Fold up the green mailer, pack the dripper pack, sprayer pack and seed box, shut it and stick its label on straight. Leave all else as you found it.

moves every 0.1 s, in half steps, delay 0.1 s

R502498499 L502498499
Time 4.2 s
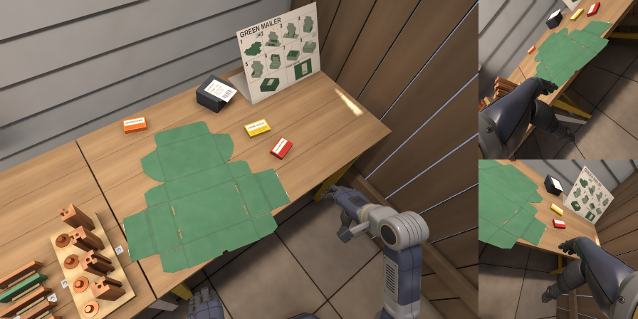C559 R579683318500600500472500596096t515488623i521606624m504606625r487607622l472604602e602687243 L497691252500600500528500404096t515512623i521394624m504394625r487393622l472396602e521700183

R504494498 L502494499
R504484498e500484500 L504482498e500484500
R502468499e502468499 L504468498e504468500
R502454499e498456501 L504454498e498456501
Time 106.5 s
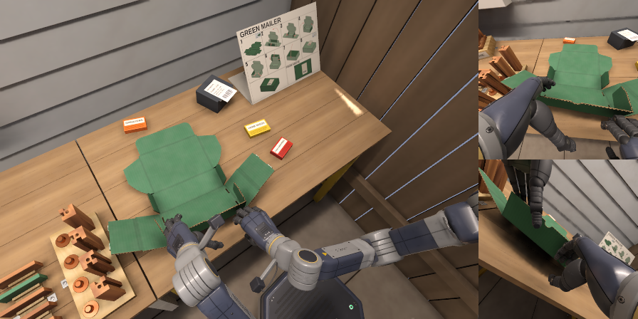C559 R515697310478593528442464573035t515522625i521572626m504572626r487572621l472575609e612689296 L484684303535587534584487448096t515523617i521383618m504382619r487382615l472387596e530687231

R504460498 L501460493
R504420495 L500428479
R505406493 L505442443
R503414496496502497500 L509474413
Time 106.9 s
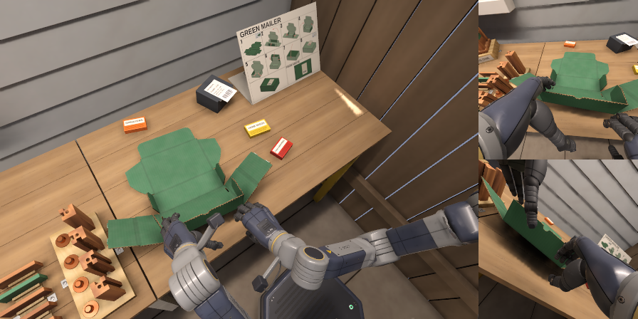C559 R515683309478593528442464573035t515522625i521572626m504572626r487572621l472575609e606687295 L483674297534587534584487448096t515523617i521383618m504382619r487382614l472387596e525685231

R484442513484506488500 L510490426
R465472533471508480500 L507496458
R454488546459510475500
R452496546456512474500t500504500i500496500m500496500r500496500l500496500 L502500499
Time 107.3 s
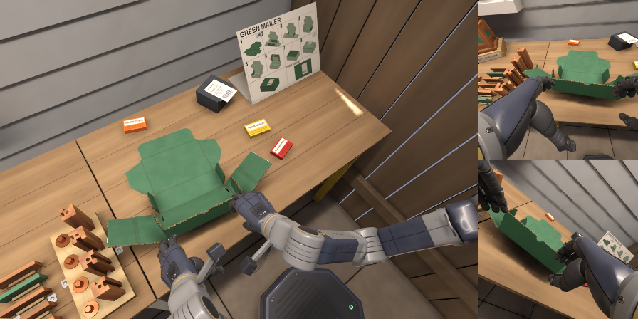C559 R509675314492599509443488581035t515522625i521572626m504572626r487572621l472575609e590676295 L484673287535587534584487448096t515523617i521383618m504382619r487382614l472387596e527686228

R458506539462510475500t500507499i500496499m500498499 L503498501
R468516529470508482500t500503500i500497500m500497500
R485534515484506491500t500508498i500495499m500497499
R498554505495502498500t500499500i500499500m500498500
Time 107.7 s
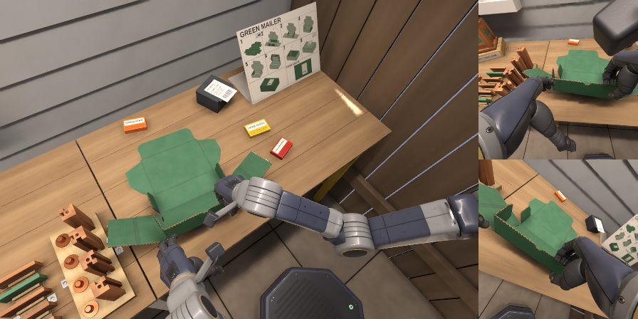C559 R502679320506599486449515585024t515528624i521567625m504568625r487569621l472571609e580664298 L484673287535587534584487448096t515523617i521383618m504382619r487382614l472387596e527686228

R503564501i500501500
R503558501t499500501i500498501m500497501r500496500l500495500
R502540499m500496500r500495500
R504520498t500504500i500501500m500495500r500495500l500495500
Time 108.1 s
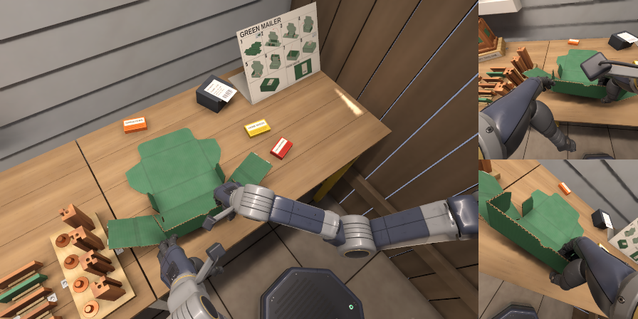C559 R501692320506599485449516584021t515529624i521565626m504565625r487565621l472567609e584669298 L484673287535587534584487448096t515523617i521383618m504382619r487382614l472387596e527686228

R504506498t500504500m500495500r500495500l500494500
Rt500504500m500495500r500495500l500494500
Rt500504500m500495500r500495500l501494500
Rt500504500m500494500r500495500l501494500
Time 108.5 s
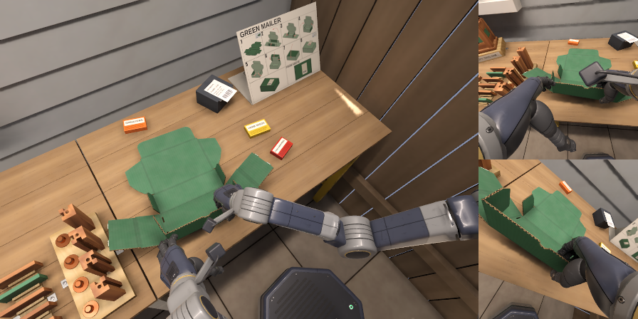C559 R501693320505599486449515584015t515533624i521568625m504560626r487559621l472560610e584670298 L484673287535587534584487448096t515523617i521383618m504382619r487382614l472387596e527686228

R503500501t500504500m500494500r500495500l500494500
Rt500504500m500494499r500495500l500495500
Rt500504500m500494499r500495500
R504502498503500501500t500504500
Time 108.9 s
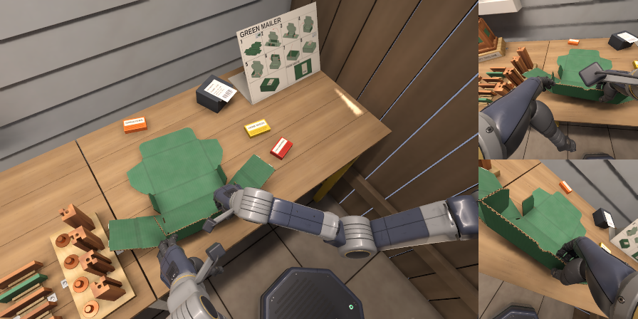C559 R501693320506599486449515584008t515538624i521568625m504553626r487553622l472554610e585670298 L484673287535587534584487448096t515523617i521383618m504382619r487382614l472387596e527686228

R507518492513500507500t500504498i500498499m500499499r500502500l500503500
R512534484520500512500t501515494i500492498m501497498
R515540482524500514500t503524489i500487496m501494496
R514538483526500513500t503524489i499488497m501491496
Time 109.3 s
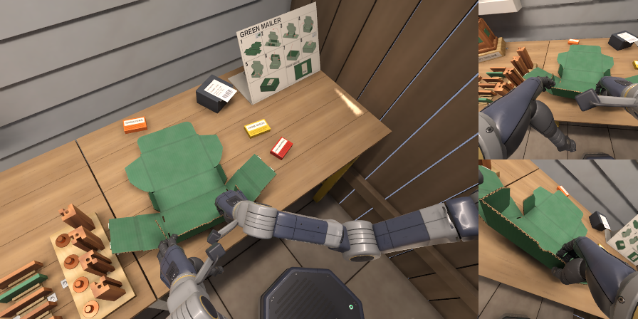C559 R503699318499600499448500585000t516542623i521560623m504555626r487555622l472556610e591677296 L484673287535587534584487448096t515523617i521383618m504382619r487382614l472387596e527686228

R508524489516500509500t502521490m500489494
Rm500487494
Ri500494498r500499500l500499500
Rm502487494
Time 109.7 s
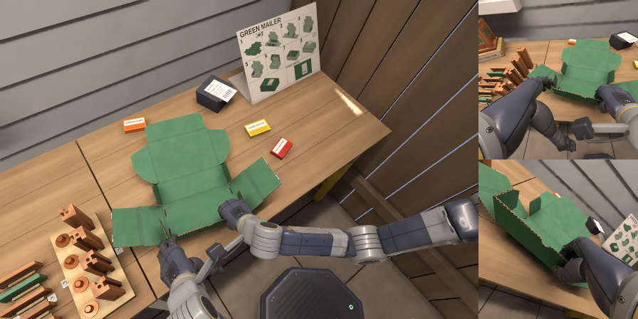C559 R503702316495600506448492585000t515544622i520558623m503554625r487555622l472557610e595680295 L484673287535587534584487448096t515523617i521383618m504382619r487382614l472387596e527686228

R504500500
hold
hold
L504498500
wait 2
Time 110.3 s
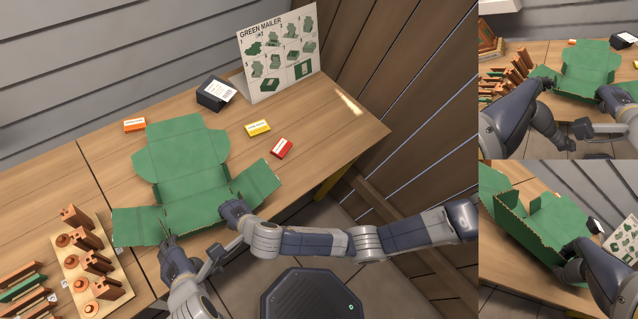C559 R503703316495600506448492585000t516544623i520558623m505554626r487554622l472556610e595680295 L484673287535587534584487448096t515523617i521383618m504382619r487382614l472387596e527686228

R507516492511502508500
R512534484523502513500
R515544481526500513500
R514540483524500514500t500520491i500493497m500486493
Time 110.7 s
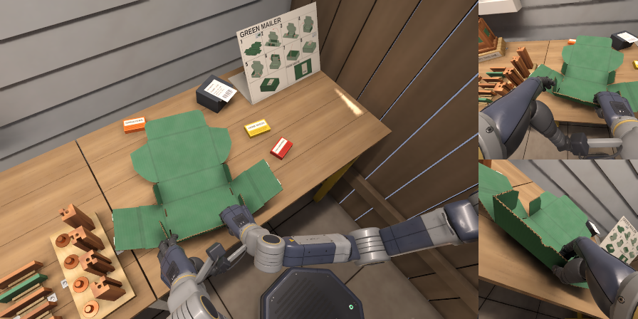C559 R505709314488597520450477583000t516544623i520558623m505554626r487554622l472556610e601684295 L484673287535587534584487448096t515523617i521383618m504382619r487382614l472387596e527686228

R508534489517500511500 L503498501
R502524499506500503500
R499508510486500492500
R493496517471500484500
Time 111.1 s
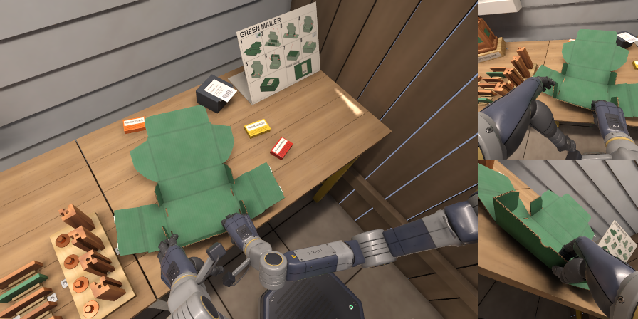C559 R505714314487596523450473582000t516543623i521557623m504554625r487554622l472556610e603685295 L484673287535587534584487448096t515523617i521383618m504382619r487382614l472387596e527686228

R492492518466500480500
R494496515465500478500
R495496512465500478500
R500498512466500480500
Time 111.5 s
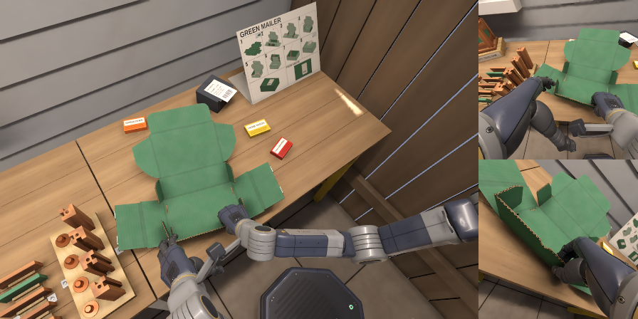C559 R503714316502600497448503585000t516542623i521557622m504553625r487554622l472556610e594679296 L484673287535587534584487448096t515523617i521383618m504382619r487382614l472387596e527686228

R509498516473498483500
R522498520480496488500i500495498
R538498525490494494500
R550500529496492497500
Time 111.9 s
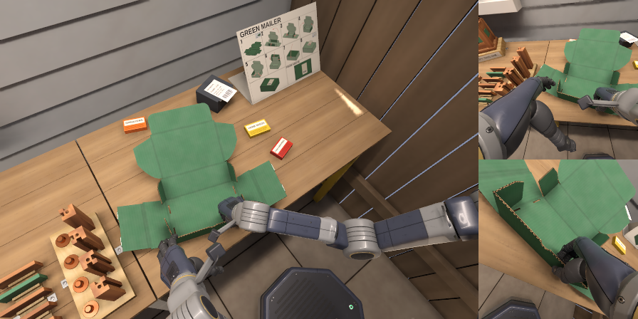C559 R508713320512598482446521582000t516542623i521557622m504554625r487554622l472556610e593678299 L484673287535587534584487448096t515523617i521383618m504382619r487382614l472387596e527686228

R554500532499490498500
R551498531500490500500
R552500529500492500500
R554500528500492500500
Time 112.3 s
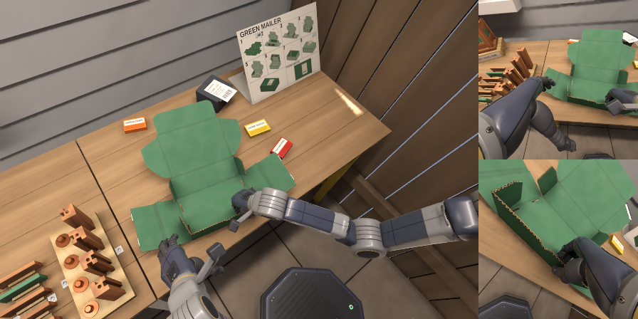C559 R519713326513598483440521577000t516542623i521557622m504554626r487554622l472556610e601684301 L484673287535587534584487448096t515523617i521383618m504382619r487382614l472387596e527686228

R554500528500494500500e534520500
R556500527499494498500
R555500525499494498500
R553500526499496498500
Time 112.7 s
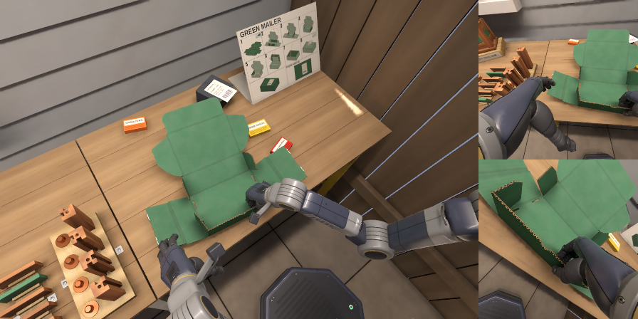C559 R531713332514598484436521574000t516542623i521557622m504554626r487554622l472556610e610689301 L484673287535587534584487448096t515523617i521383618m504382619r487382614l472387596e527686228

R544502522500496500500
R533506514
R518506508
R506504503499500498500
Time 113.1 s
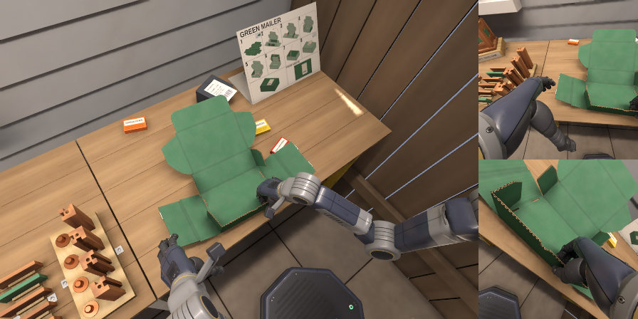C559 R538714336514598484435521573000t516542623i521557622m504554626r487554622l472556610e615691301 L484673287535587534584487448096t515523617i521383618m504382619r487382614l472387596e527686228

R503504501
hold
hold
hold
R504498500500492500500t500521491i500495499
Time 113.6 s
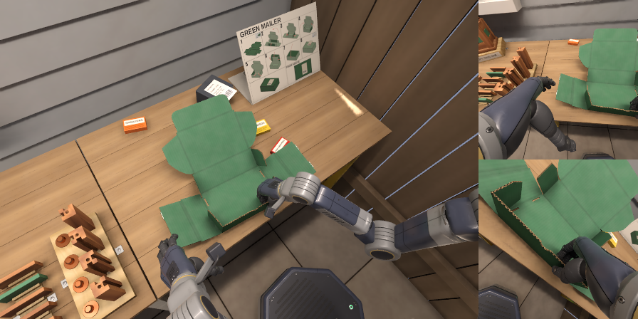C559 R538715336514598484435521573000t516542623i521557622m504554626r487554622l472556610e615691301 L484673287535587534584487448096t515523617i521383618m504382619r487382614l472387596e527686228

R506498499500484500500
R506500499500482500500
R506500499500484500500
R504504500500488500500
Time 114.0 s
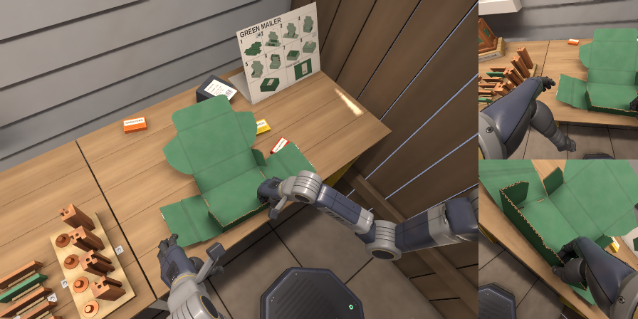C559 R538715336516598486427521565000t516543624i521558623m504553626r487554622l472556610e617691302 L484673287535587534584487448096t515523617i521383618m504382619r487382614l472387596e527686228

R504510500500492500500
R503514501
R503516501t498520490i500493497
R504516498
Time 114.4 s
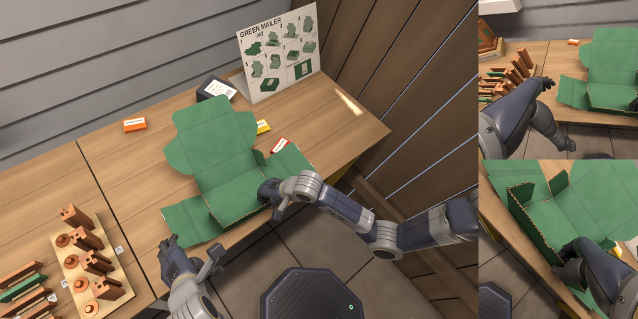C559 R538716336516598487424520562000t516542624i521557623m504552625r487554622l472556610e618692302 L485672287535587534584487448096t515523617i521383618m504382619r487382614l472387596e527686228

hold
Rt498522490i500496498m501490494
hold
hold
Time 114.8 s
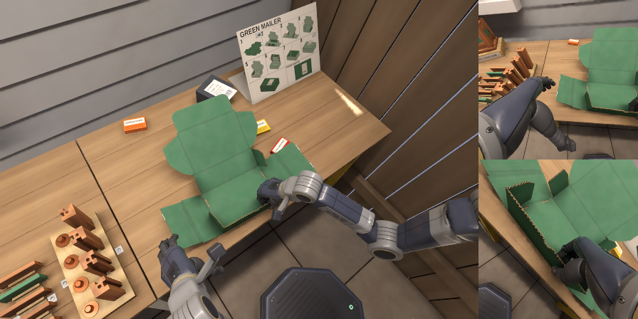C559 R538716336516598487424520562000t517541624i521556622m505552624r487554622l472556610e618692302 L485673287535587534584487448096t515523617i521383618m504382619r487382614l472387596e527686228

hold
L500498500
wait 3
R505506497 L505512547498498501500
R508500498 L511522594496496502500
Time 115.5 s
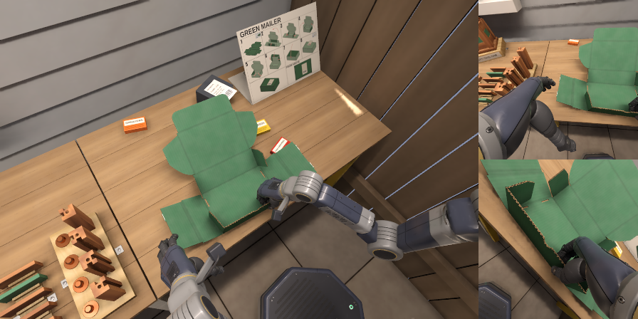C559 R539716336516598488424520562000t517542623i521557622m505553625r487554622l472556610e618692302 L485673290534588534585487449096t515523617i521383618m504382619r487382614l472387596e527686229

R514500504 L514526613496496500500e490492533
R523500508t497520491m500487494 L516526612496496502500e486488533
R527500508 L517526609496494502500
R524502507 L517524609496494502500
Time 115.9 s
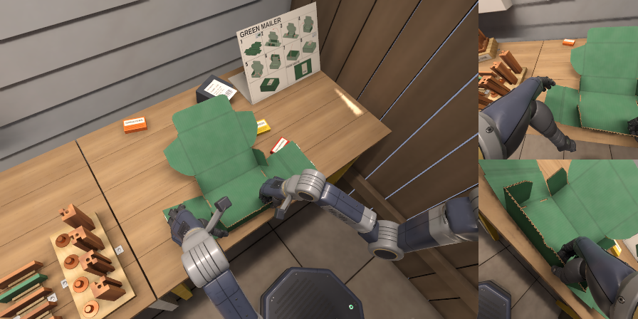C559 R542716337516598487424521562000t518542623i522557622m508554626r487554622l472556610e620692302 L487680315533589532586485452096t515523617i521383618m504382619r487382614l472387596e524684237

R516508505t495521490i499495499m497486492 L516524612496496502500
R508514502 L515526610496496502500
R505514502 L513524595496494502500
L512518576
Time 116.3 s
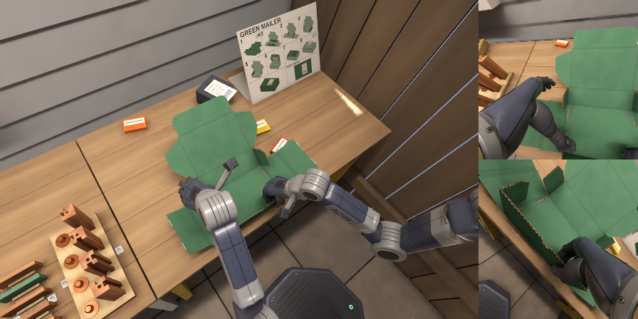C559 R543716337516598487424520561000t516542623i521556622m505553625r487554622l472556610e621693302 L490685337532590530588484455096t515523617i521383618m504382619r487382614l472387596e521679249

L506510545499498503500
L504502516
hold
hold
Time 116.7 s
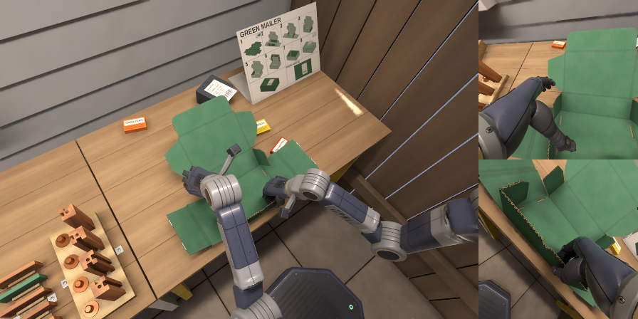C559 R543716337516598487424520561000t516542623i521556622m504552625r487554622l472556610e621693302 L491687343531591530588485456096t515523617i521383618m504382619r487382614l472387596e521677252

hold
hold
L501500502
hold
L504500503
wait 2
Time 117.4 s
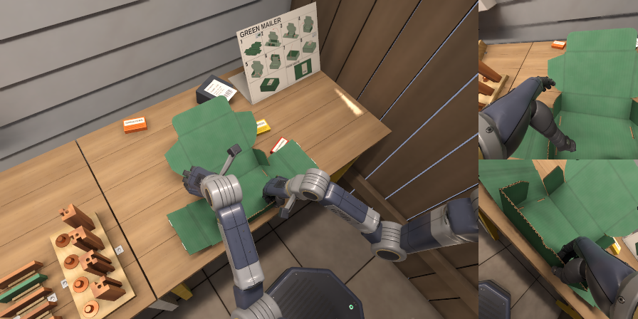C559 R543716337516598487424520561000t516542623i521556622m504552625r487554622l472556610e621693302 L491687343530590530588485456096t515523617i521383618m504382619r487382614l472387596e521677252

hold
L506526506500506500500
L509552509500510500500
L509556504
L508546498
